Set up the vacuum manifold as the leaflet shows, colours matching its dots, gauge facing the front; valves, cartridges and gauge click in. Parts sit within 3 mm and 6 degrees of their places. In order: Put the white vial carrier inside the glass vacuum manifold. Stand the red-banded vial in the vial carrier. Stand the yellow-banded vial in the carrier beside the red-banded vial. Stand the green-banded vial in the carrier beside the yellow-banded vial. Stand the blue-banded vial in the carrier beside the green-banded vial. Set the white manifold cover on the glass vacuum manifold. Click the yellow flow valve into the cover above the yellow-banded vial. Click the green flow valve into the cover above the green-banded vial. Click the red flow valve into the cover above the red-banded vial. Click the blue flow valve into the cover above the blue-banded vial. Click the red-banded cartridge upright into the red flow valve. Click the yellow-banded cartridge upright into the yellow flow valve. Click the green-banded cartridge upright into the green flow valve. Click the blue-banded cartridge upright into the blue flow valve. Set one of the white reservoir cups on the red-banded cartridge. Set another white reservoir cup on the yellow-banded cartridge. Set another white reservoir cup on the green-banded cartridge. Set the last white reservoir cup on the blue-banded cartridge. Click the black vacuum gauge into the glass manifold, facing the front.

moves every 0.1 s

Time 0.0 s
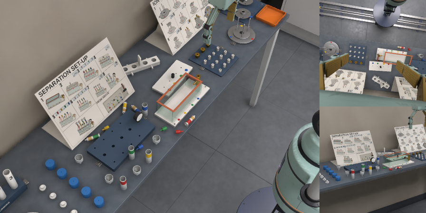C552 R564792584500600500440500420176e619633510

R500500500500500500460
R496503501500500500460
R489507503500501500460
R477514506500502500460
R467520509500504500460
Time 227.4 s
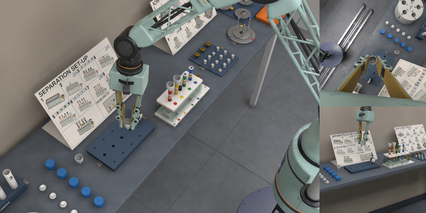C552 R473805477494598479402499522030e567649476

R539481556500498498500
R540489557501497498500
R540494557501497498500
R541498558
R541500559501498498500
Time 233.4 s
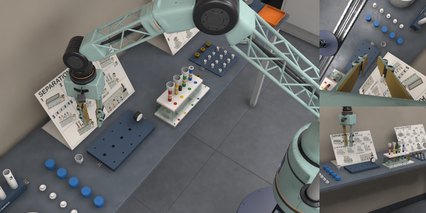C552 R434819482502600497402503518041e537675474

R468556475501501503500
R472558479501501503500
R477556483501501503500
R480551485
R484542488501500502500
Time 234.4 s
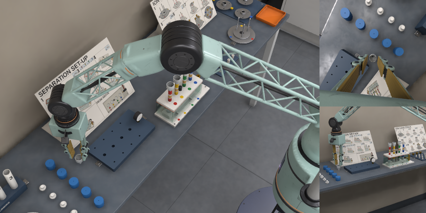C552 R418855469501600500402501519041e515705465

hold
hold
R500506500500501501500
R500511500
R500516500
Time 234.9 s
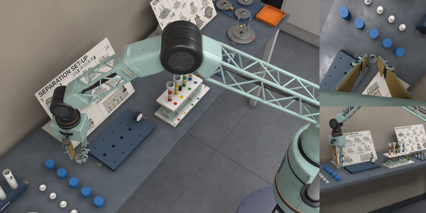C552 R418857469500600500402500520041e515705465

R500516500
R500513500
R500509500
hold
R500502500
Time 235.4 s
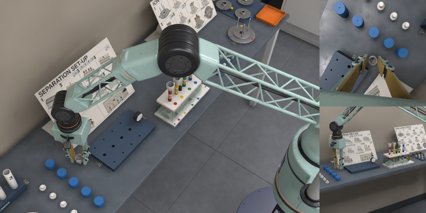C552 R418863469500600500402500520041e513708465

hold
hold
R500500500500500500487
hold
hold
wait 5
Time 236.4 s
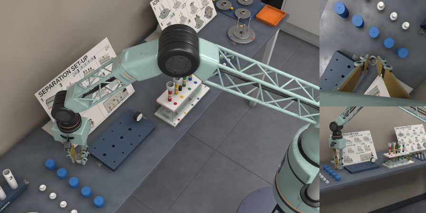C552 R418863469500600500402500520031e513708465

R500495500
R500487500
R502473501
R505461504
R511449510
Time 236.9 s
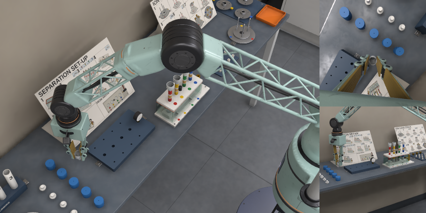C552 R419853469499600500402499520029e517702466

R519443516
R526439521500499499500
R529438522
R531441525
R534446528500499498500
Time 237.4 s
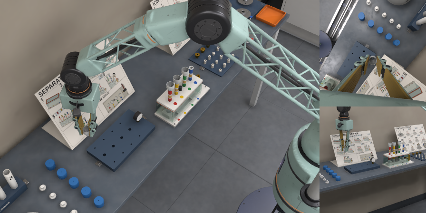C552 R431823480498600500402498519029e534678471

R540453533
R545461537500499498500
R549470540
R551477542500499497500
R554483543
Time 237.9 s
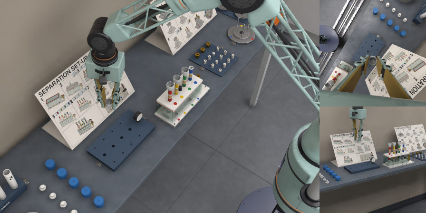C552 R455804498497600499402498518029e556658480

R555489545500499497500
R555494545501499498500
R555497546501499498500
R556499545
R556500545501499497500
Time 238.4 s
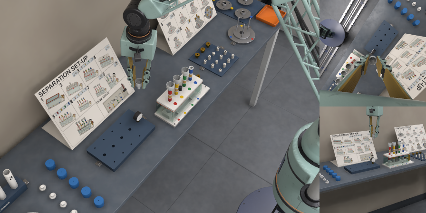C552 R483800521497600499401498516029e575646490

R555501545
R555502545501499497500
R555503545501499498500
R556503545501499498500
R555504544
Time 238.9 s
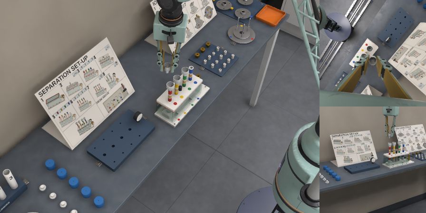C552 R511801544498600499401498514029e591640499

R552506543
R547509539
R540511533502499498500
R530516524
R518523514
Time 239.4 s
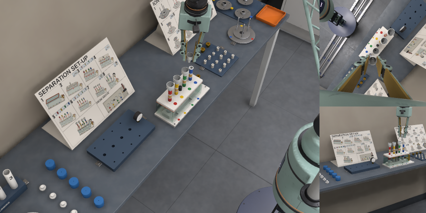C552 R534806561497600499401498513029e600639508

R508524507
R502521503501500498500
R501512500
hold
R500501500
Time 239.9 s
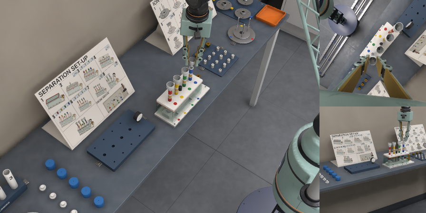C552 R536814563499600499401500513029e596642512

hold
hold
hold
hold
R500499500
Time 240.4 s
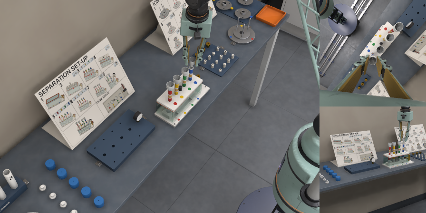C552 R536814563500600500401500513029e596642512

hold
hold
hold
R500504501500500499500
R499509501
R499512501500500499500
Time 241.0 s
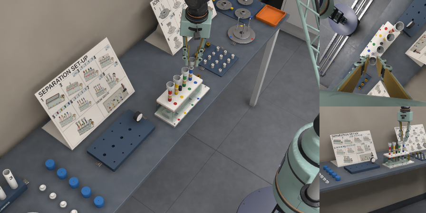C552 R536816563500600500401500513029e595643513

R500512500
R500510499
R500508499
R500504500501500500500
R500502500
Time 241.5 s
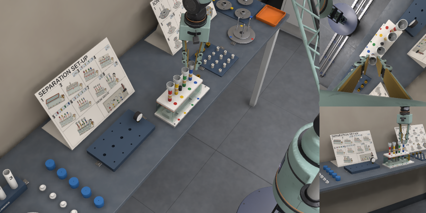C552 R536820563501600500401501513029e592645515

hold
hold
hold
hold
R500500500500500500522
hold
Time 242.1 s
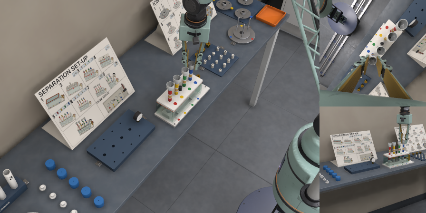C552 R536820563501600500401501513035e592645515

hold
hold
hold
hold
R500496500
R500488500
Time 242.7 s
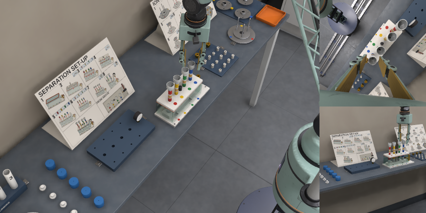C552 R536819563501600500401501513052e593644514

R500478500499502499500
R499470500499505499500
R493469496498509498500
R485474489496513496500
R473482482495517494500
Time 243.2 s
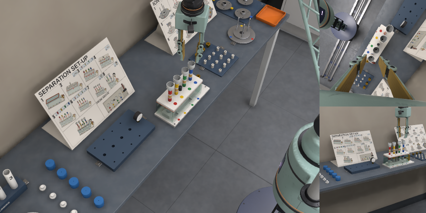C552 R532805561504600497404505528052e597641509

R464490476494522493500
R459494472493527493500
R459497472492529492500
R460499473491530492500
R461501474491531493500
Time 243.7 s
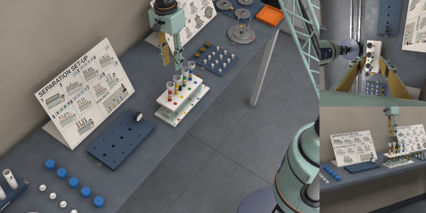C552 R511802547513597481430523568052e581649511

R463504474491531493500
R464506475491531493500
R465512476491531494500
R467518477491531494500
R470525479491531494500
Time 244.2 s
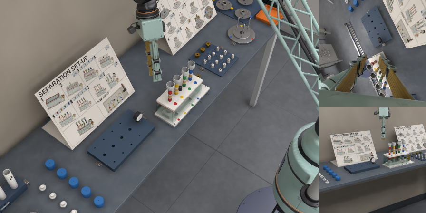C552 R494808535511592462479540589052e567660516

R472532482491531494500
R477539484491531494500
R481544487491531494500
R485545489492529494500
R487545491493527495500
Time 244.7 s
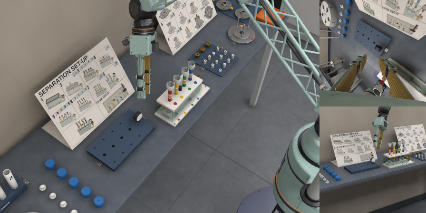C552 R483828528499585447531551581052e557674525

R488541493495522496500
R490536494497517498500
R492528495498512499500
R495519496499508500500
R497511499500504500500
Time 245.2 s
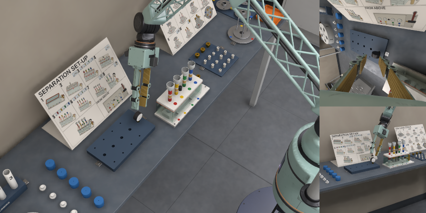C552 R479843525490582443550553568052e551683531

R500505499500502500500
hold
hold
hold
R499507497
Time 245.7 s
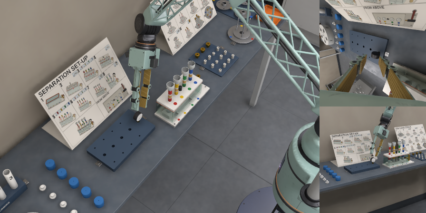C552 R479843525489582444551553568052e551683531

R498515495
R498523493
R499523493
R499519494
R499514496
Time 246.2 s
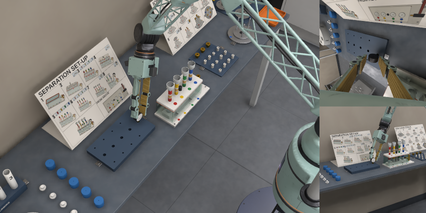C552 R478854522490582443551553568052e546689532

hold
R500502499
R500500500
hold
R500500500500500500460
R500500500500500500460
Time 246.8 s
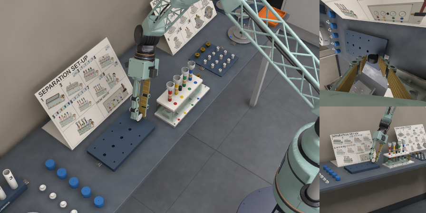C552 R478855522489582444551553568052e545690532

R500500500500500500460
R500500500500500500460
R500500500500500500490
R500500500500500500490
R500498500500500500490
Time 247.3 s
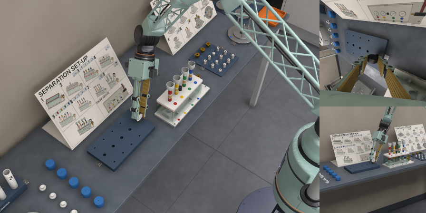C552 R478855522490582444551553568041e545690532

R500492500
R500484501
R500475503
R500470507
R500471519
